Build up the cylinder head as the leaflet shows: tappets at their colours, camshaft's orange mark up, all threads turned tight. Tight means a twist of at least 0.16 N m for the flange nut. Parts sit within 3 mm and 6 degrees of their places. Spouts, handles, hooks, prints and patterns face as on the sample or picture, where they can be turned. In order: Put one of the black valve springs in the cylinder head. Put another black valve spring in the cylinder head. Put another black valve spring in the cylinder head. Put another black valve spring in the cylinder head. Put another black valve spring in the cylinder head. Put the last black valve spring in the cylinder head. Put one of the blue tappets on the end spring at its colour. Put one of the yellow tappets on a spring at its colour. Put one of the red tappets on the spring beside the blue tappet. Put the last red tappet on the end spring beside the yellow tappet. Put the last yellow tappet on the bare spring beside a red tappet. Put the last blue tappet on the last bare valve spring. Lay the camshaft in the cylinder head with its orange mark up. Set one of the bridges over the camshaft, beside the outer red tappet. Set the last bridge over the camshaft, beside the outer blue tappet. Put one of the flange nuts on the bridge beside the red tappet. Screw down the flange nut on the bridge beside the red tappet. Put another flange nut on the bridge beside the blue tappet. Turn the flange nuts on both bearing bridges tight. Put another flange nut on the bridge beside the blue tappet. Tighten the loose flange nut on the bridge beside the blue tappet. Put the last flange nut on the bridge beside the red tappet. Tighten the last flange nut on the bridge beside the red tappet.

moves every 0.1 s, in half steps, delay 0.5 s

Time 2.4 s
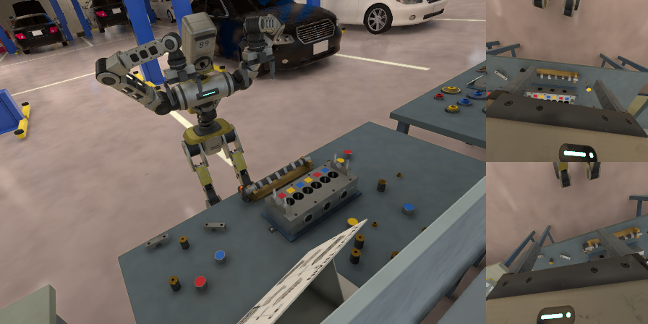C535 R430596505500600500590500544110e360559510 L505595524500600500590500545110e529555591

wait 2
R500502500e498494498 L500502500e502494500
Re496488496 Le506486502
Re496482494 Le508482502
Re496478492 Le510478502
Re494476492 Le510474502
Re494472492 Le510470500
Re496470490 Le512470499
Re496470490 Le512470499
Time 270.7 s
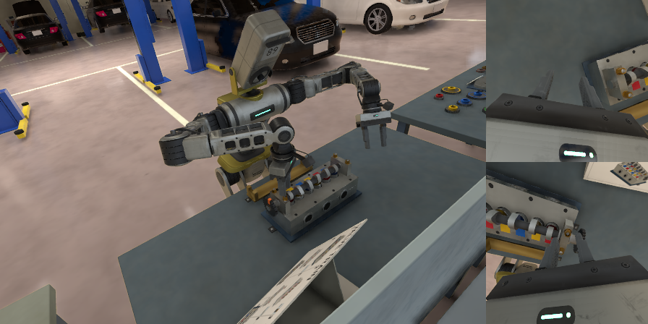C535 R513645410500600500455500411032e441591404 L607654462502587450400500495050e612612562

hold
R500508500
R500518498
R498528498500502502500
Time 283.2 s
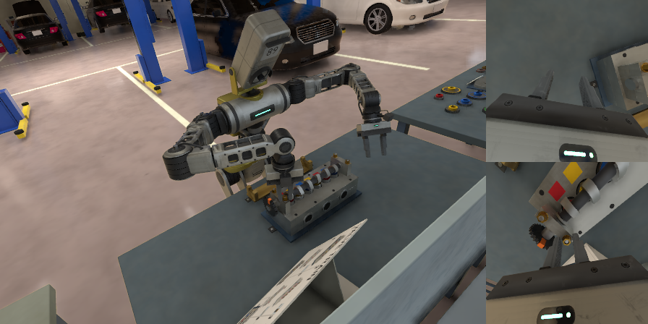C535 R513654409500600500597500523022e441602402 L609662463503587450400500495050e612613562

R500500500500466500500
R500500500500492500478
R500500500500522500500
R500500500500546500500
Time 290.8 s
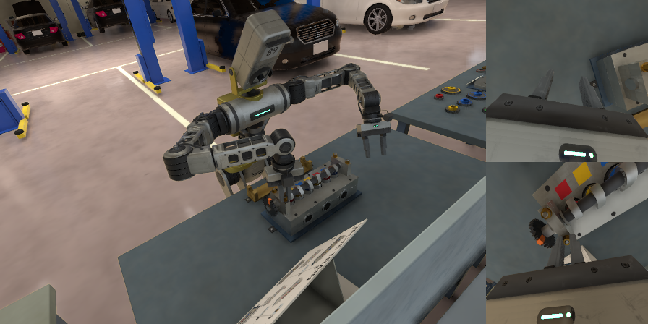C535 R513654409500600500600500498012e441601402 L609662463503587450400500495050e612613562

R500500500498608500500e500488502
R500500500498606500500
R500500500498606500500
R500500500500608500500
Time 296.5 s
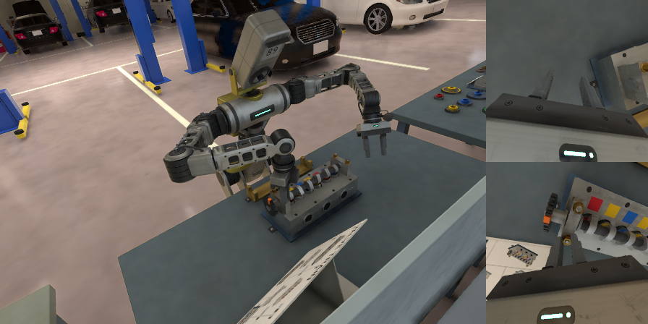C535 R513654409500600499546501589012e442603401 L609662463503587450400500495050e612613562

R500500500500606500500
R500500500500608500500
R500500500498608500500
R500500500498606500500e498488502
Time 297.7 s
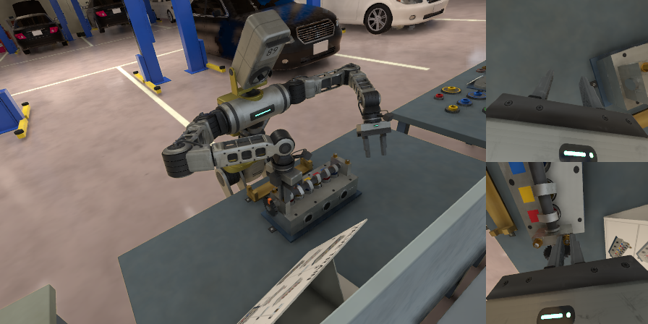C535 R513654409500600500543500410012e441599402 L609662463503587450400500495050e612613562

R502500500498608500500
R502500500498608500500
R500500498500608500500
R500500498498606500500
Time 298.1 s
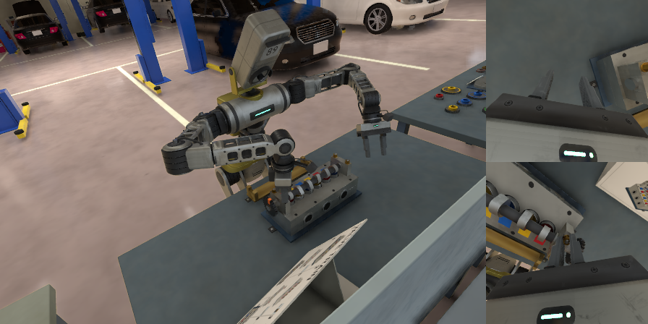C535 R513654409500600500465500406012e441597402 L609662463503587450400500495050e612612562

R500500498498606500500
R500500498500608500500e502486504
R500500498498608500500
R500500498498604500500
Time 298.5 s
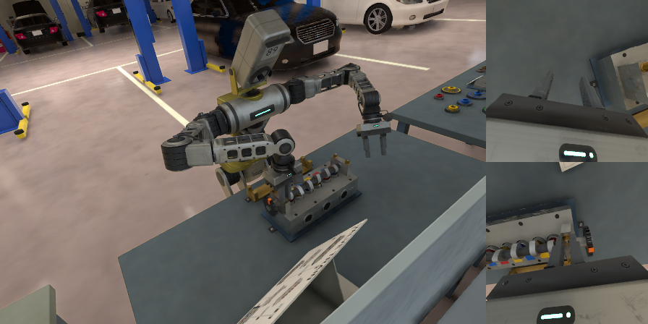C535 R513655409500600500408500461012e441595403 L609662463503587450400500495050e612613562

R500500498500584500500
R500500500498562500500
R500500500498534500500
hold
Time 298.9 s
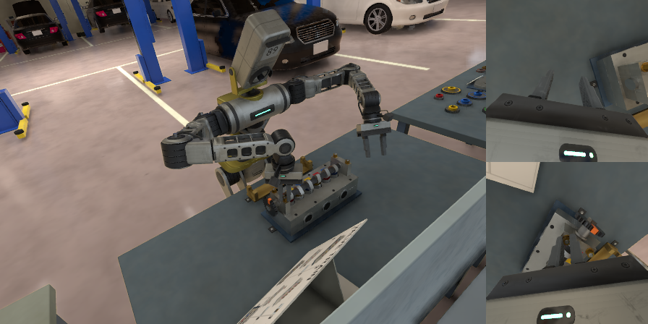C535 R513655409500600500412500548012e442592404 L609662463503587450400500495050e612613562

hold
R500500500500478500510e500494502
R500500500500454500500
R500500500500428500500
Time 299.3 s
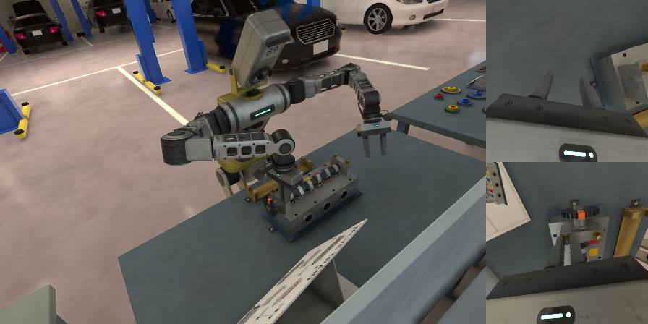C535 R513655409500600500443500582012e442591404 L609662463503587450400500495050e612613562

R500500498500410500500
R500500500500402500500
R500500500500398500500
R500500500500398500500
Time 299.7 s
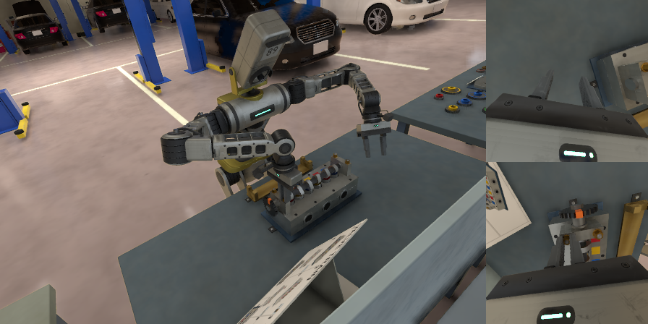C535 R513655409500600500436500576022e442590404 L609662463503587450400500495050e612613562

R500500500500400500500e498506498
R500500500500400500500
R500500500500398500500
R500500500500398500500
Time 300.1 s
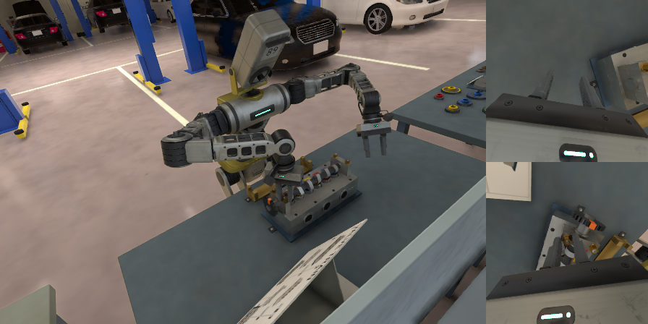C535 R513655409500600500402500520022e442594403 L609662463503587450400500495050e612613562

R500500500500398500500e496508498
R500500500500398500500
R500500500500400500500
R500500500500400500500
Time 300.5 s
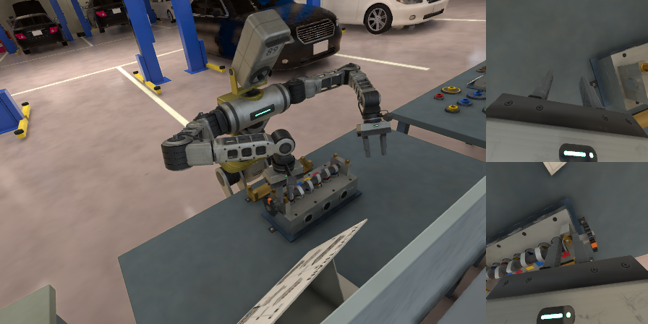C535 R513655409500600500415500447022e442596403 L609662463503587450400500495050e612612562

R500502500500398500500e502502500
R500500500500398500500
R500500500500398502500
R500500500500400502500
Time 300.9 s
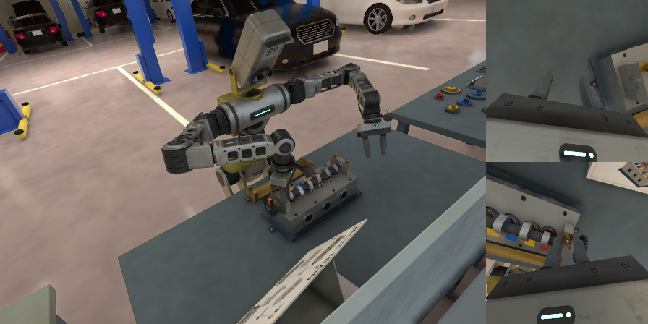C535 R513654409500600499476499403022e441598402 L609662463503587450400500495050e612613562

R500500500502400500500
R500500500502398500500
R500500500500402500500e502502500
R500500500500420500500
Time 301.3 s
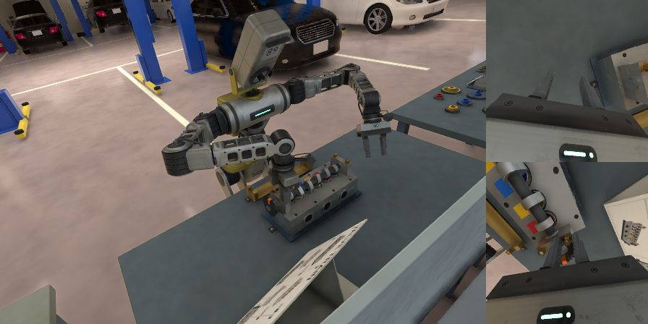C535 R513655409500600499550499413022e441599402 L609662463503587450400500495050e612613562

R500500500500442500500
R500500500500468500500
R500500500500494500478
R500500500500520500500
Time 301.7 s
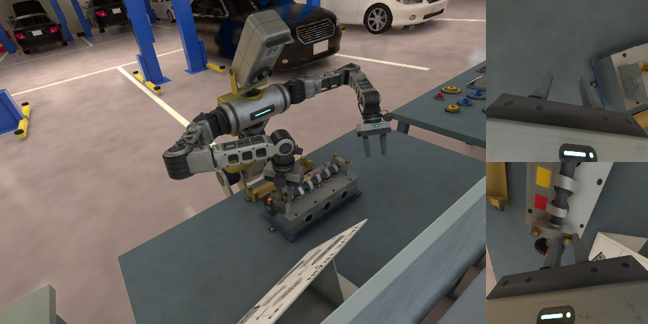C535 R513655409500600500596500471022e441601402 L609662463503587450400500495050e612613562

R500500500500544500500
R500500500500570500500
R500500500500592500500
R500500500500600500500e500488502
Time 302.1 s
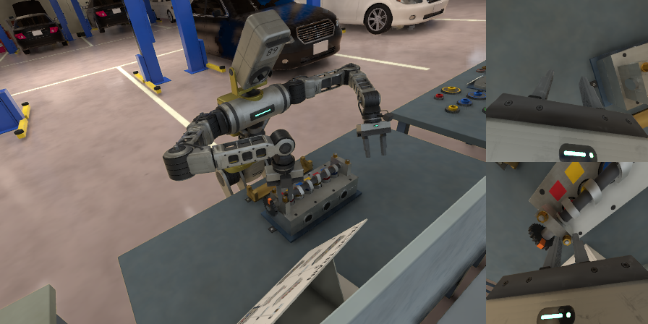C535 R513655409500600500600500507016e441602402 L609662463503587450400500495050e612613562

R500500500500600500500
R500500500500602500500
R500500500498602500500
R500500500498602500500
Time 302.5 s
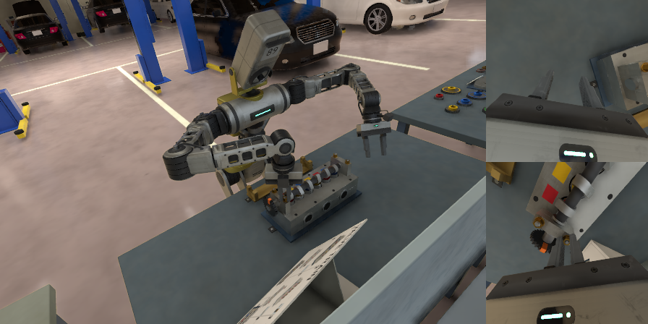C535 R513655409500600500594500467012e441601402 L609662463503587450400500495050e612613562

R500500500500600500500e498488502
R500500500500600500500
R500500500500602500500
R500500500500602500500
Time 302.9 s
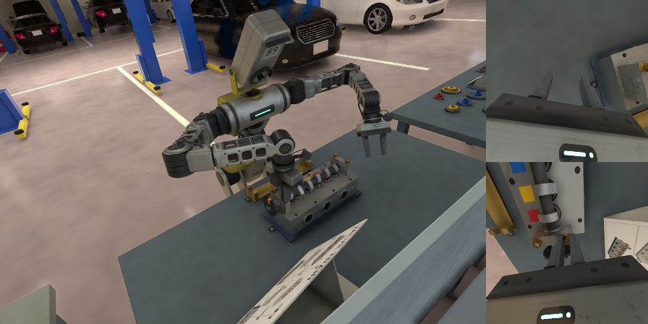C535 R513655409500600500545500411012e441599402 L609662463503587450400500495050e612613562

R500500500498602500500e500484504
R500500500498602500500
R500500500500602500500
R500500500500600500500
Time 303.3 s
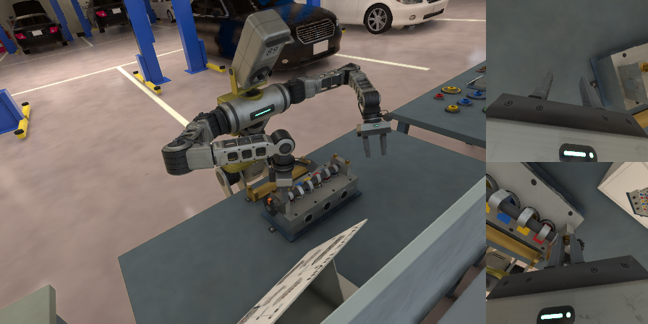C535 R513655409500600500463500407012e441597402 L609662463503587450400500495050e612612562

R500502500500600500500
R500502500500602500500
R500502500500602500500e502484504
R500502500500602500500
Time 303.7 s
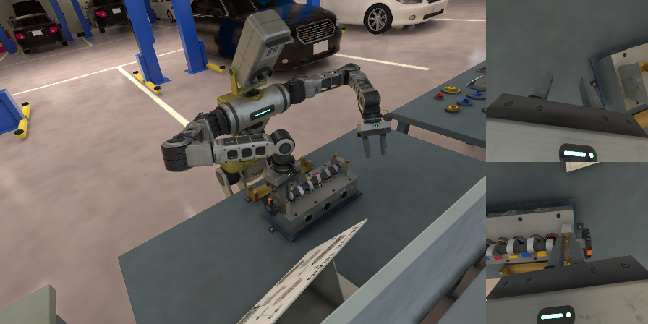C535 R513655409500600500413500450012e441595403 L609662463503587450400500495050e612613562

R500502500500598500500
R500502500500580500500
R500500500500558500500
R500500500500532500500
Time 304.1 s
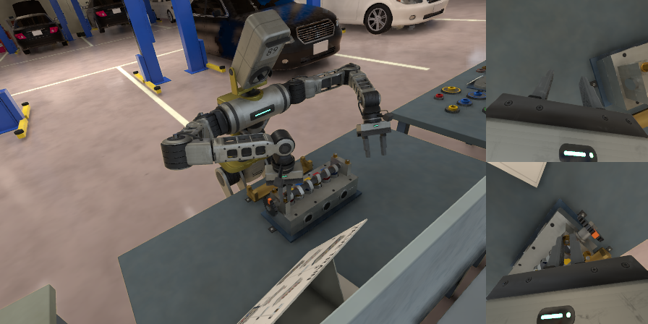C535 R513655409500600500403500524012e442593404 L609662463503587450400500495050e612612562

hold
hold
R500500500500476500510
R500500500500450500500
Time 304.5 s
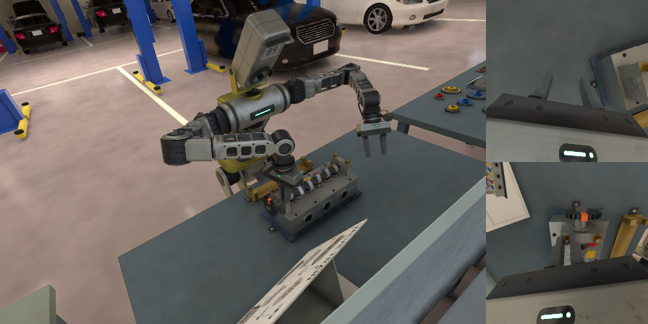C535 R513655409500600500437500578012e442591404 L609662463503587450400500495050e612612562

R500500500500424500500
R500500500500404500500e500508498
R500502500500396500500
R500500500500394500500
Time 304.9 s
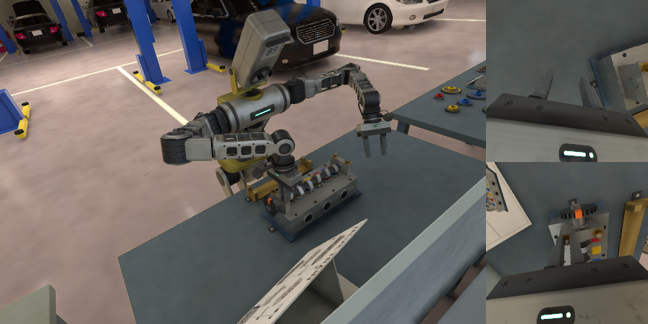C535 R513655409500600500443500582012e442591404 L609662463503587450400500495050e612612562

R500500498500392500500
R500500498500392500500e500506498
R500500500500394500500
R500500500500394500500
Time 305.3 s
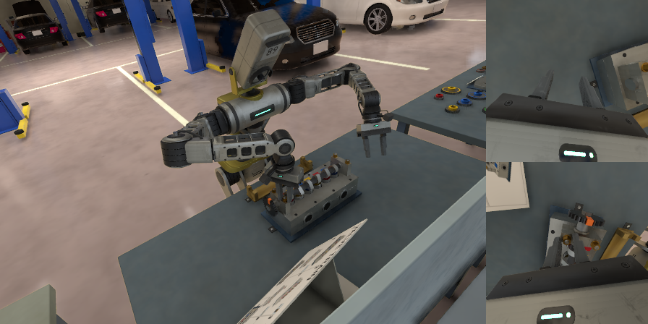C535 R513655409500600500406500534022e442593403 L609662463503587450400500495050e612613562

R500500500500392500500
R500500500500392500500
R500500500500394500500e500504500
R500500500500394500500
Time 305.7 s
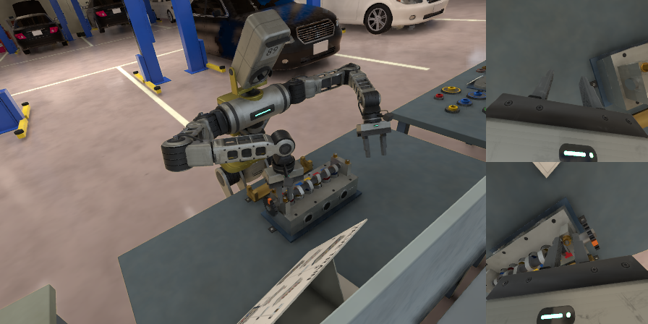C535 R513655409500600500415500447022e441595403 L609662463503587450400500495050e612612562

R500500500500392500500
R500500500500392500500
R500500500500392500500
R500500502500394500500e502502500
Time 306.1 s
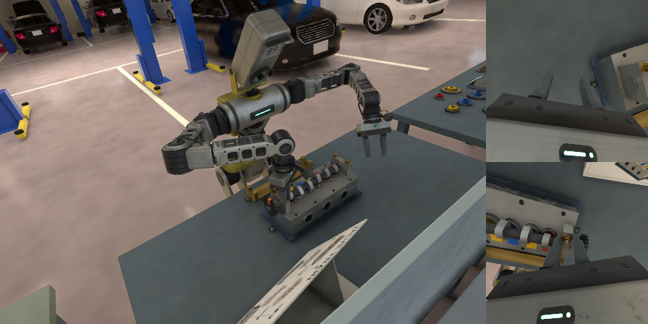C535 R513655409500600500469500405022e441598402 L609662463503587450400500495050e612613562

R500500500500394502500
R500500500500392502500
R500500500502392500500
R500500500502394500500
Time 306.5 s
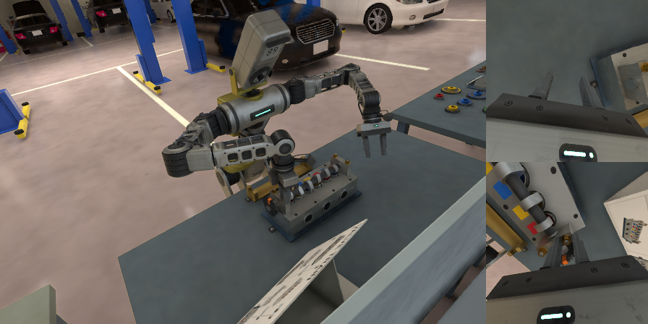C535 R513655409500600499547499412022e441600402 L609662463503587450400500495050e612613562

R500500500500394500500e500502500
R500500500500392500500
R500500500500392500500
R500500500500396500500
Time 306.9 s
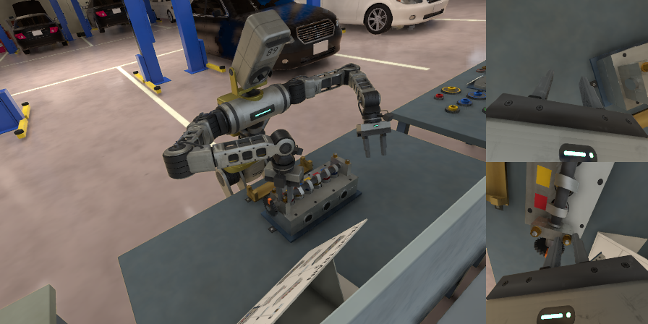C535 R513655409500600499596500473022e441602402 L609662463503587450400500495050e612613562

R500500500500416500500
R500500500500440500500
R500500500500466500500
hold
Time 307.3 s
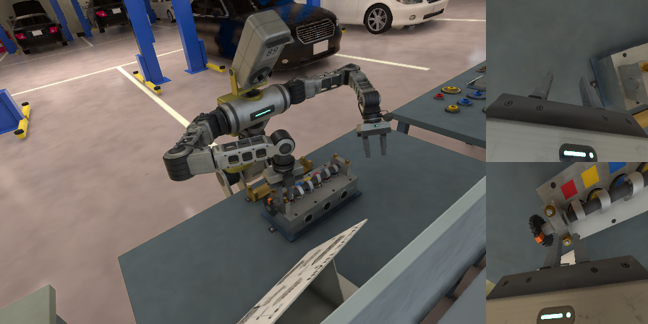C535 R513655409500600500586500551022e441603401 L609662463503587450400500495050e612613562

hold
R500502500500502500478
hold
R500500500500500500500
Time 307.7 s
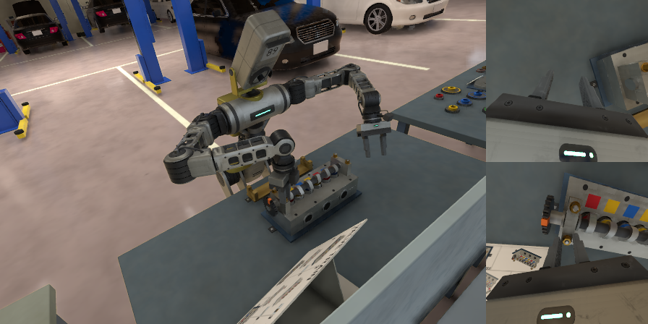C535 R513655409500600500546500589022e441604401 L609662463503587450400500495050e612613562

hold
hold
hold
R500500500500522500500e498492500
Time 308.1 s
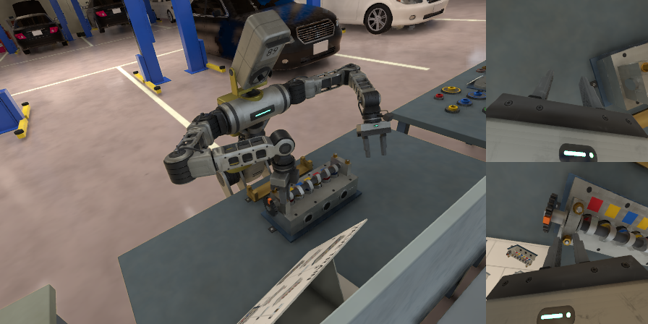C535 R513655409500600500544500590013e441604401 L609662463503587450400500495050e612613562

R500500500500548500500
R500500500500574500500
R500500500500594500500
R500500500500604500500e500490502
R500500500500608500500
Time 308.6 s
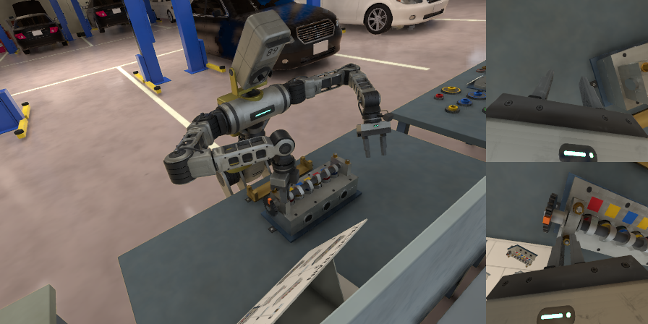C535 R513655409500600500550500587012e441604401 L609662463503587450400500495050e612612562

R500500500500608500500
R500500500500606500500
R500500500500606500500e500488502
R500500500500604500500
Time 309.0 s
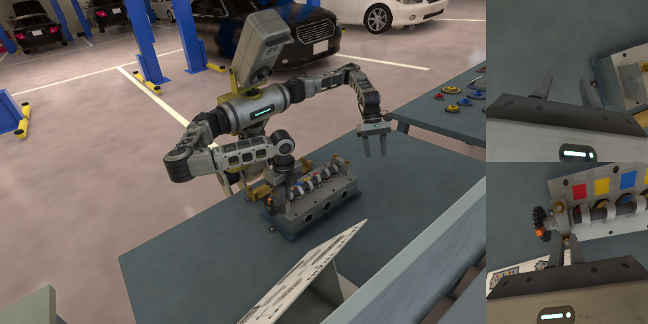C535 R513655409500600500592500539012e441602401 L609662463503587450400500495050e612612562

R500500500500590500500
R500500500500576500500
R500500500500572500500
R500500500500570500500
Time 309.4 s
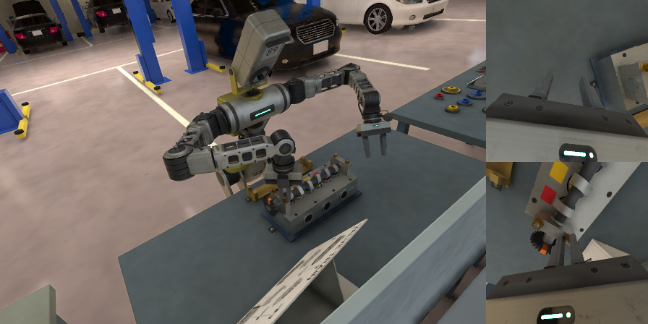C535 R513655409500600500592500460012e441601402 L609662463503587450400500495050e612612562

R500500500500568500500
R500500500500568500500e500490502
R500500500500570500500
R500500500500570500500
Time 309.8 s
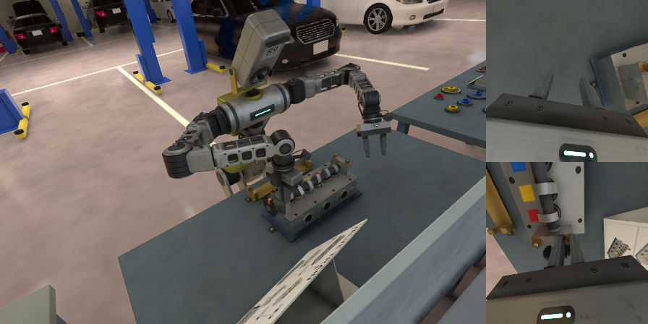C535 R513655409500600500552500414012e441600402 L609662463503587450400500495050e612612562

R500500500500568500500
R500500500500568500500
R500500500500570500500e500490502
R500500500500570500500
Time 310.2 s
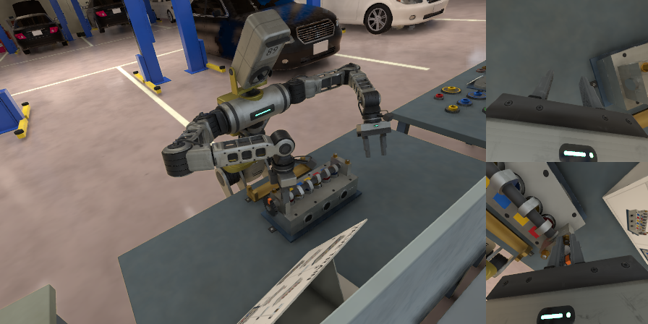C535 R513655409500600500502500400012e441598402 L609662463503587450400500495050e612612562

R500500500500570500500
R500500500500568500500
R500500500500474500500
hold
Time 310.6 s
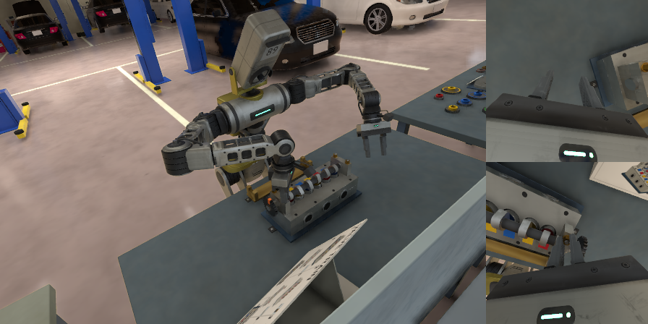C535 R513655409500600500453500412012e441597402 L609662463503587450400500495050e612612562

hold
hold
hold
R500500500500516500500
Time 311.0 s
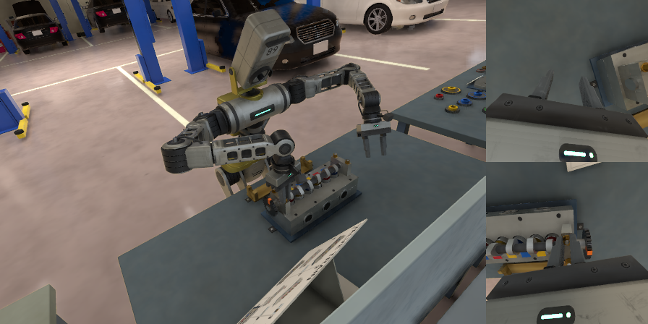C535 R513655409500600500434500425012e441597402 L609662463503587450400500495050e612612562

R500500500500530500500
R500500500500526500500
hold
hold
hold
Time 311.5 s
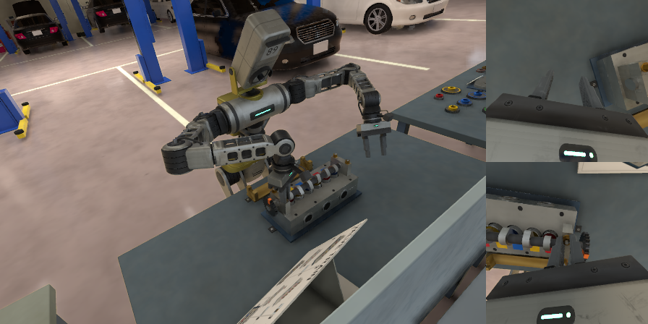C535 R513655409500600500440500420012e441597402 L609662463503587450400500495050e612612562

hold
R500500500500522500500
R500500500500536500500e500490502
R500500500500530500500
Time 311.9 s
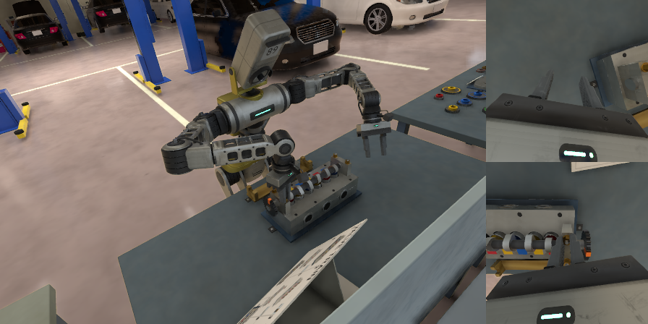C535 R513655409500600500431500428012e441597402 L609662463503587450400500495050e612612562

hold
hold
hold
hold
R500500500500504500510
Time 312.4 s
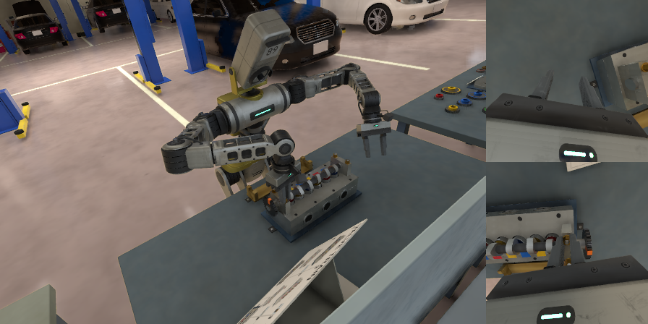C535 R513655409500600500421500438013e441596403 L609662463503587450400500495050e612612562

R500500500500504500509
hold
hold
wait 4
R500492500
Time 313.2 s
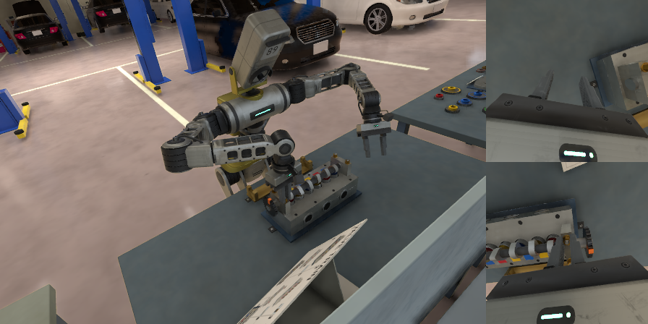C535 R513655409500600500420500440013e441596403 L609662463503587450400500495050e612612562

R500480500
R496464496
R485450489
R467450476500500500528
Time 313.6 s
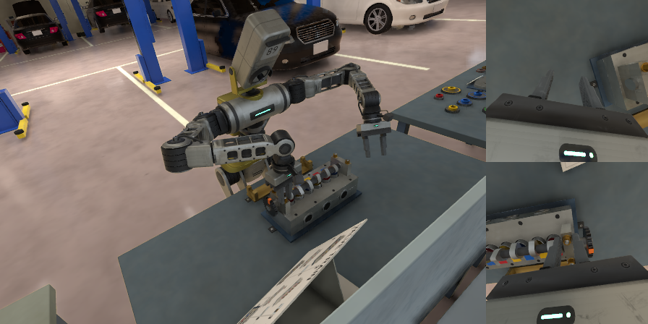C535 R513655409500600500419500441022e441596403 L609662463503587450400500495050e612612562

R442470457
R425488444
R417496438
R419498440
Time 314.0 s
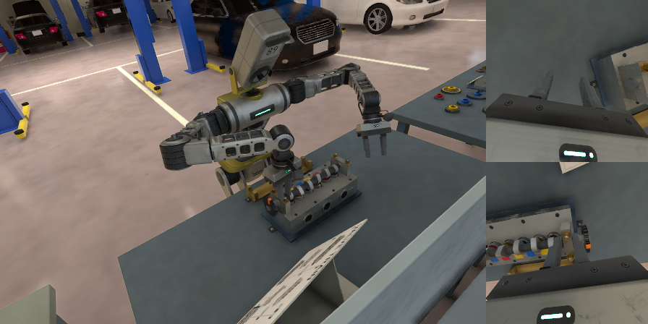C535 R512648408500600500419500442022e440593404 L609662463503587450400500495050e612612562

R423498444
R438500455e457508518
R458500468
R477500483
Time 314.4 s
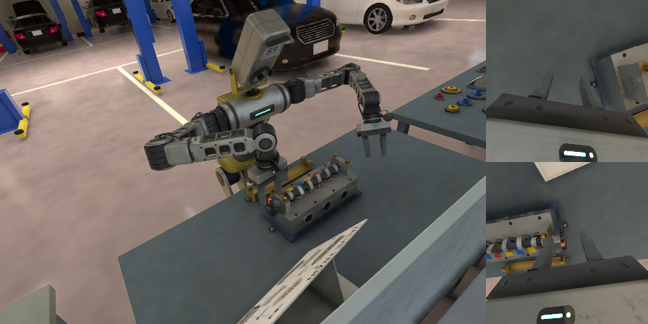C535 R497643397500600500419500441050e425595406 L609662463503587450400500495050e612612562

R492500494
hold
hold
hold
